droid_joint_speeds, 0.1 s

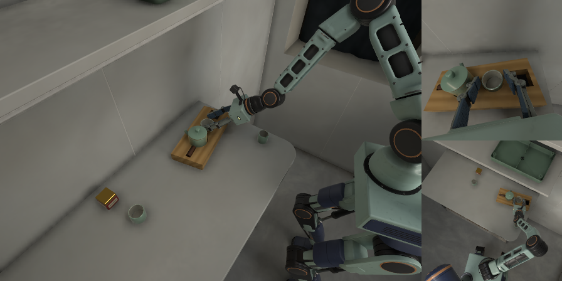R joints 53 51 39 120 -9 -28 146, 635 -116 60, 80 7 -60, 9 -100 0, 65. Torso joints 353. Camera 378 553 748, 24 -62 -75, -94 -35 -1

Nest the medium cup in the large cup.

[0.04, -0.16, 0.07, 0.06, 0.07, 0.08, 0.03, 0.48, 0.002]
